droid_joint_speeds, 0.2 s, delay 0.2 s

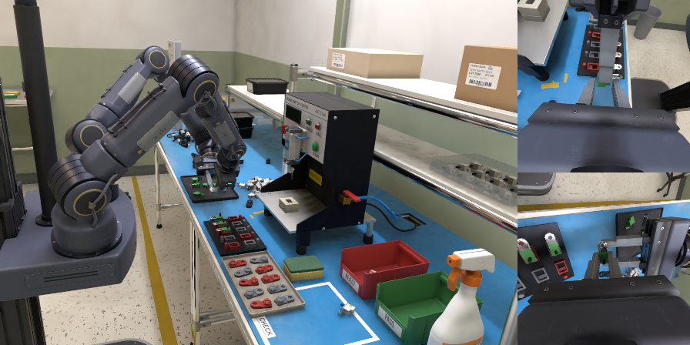R joints -20 52 8 94 15 30 11, 457 122 104, -2 57 -82, -1 82 57, 15. L joints 17 42 0 102 39 53 45, 457 143 88, 1 -78 -62, -100 -2 0, 31. Torso joints 499. Base. Camera 139 -1120 622, 32 88 -34, 94 -33 5

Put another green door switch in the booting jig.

[0.03, -0.03, 0.01, 0.04, 0.00, -0.01, -0.02, 1.00, -0.01, -0.15, -0.09, 0.01, -0.09, 0.08, 0.10, 0.67, 0.000, 0.000, 0.000, 0.00]
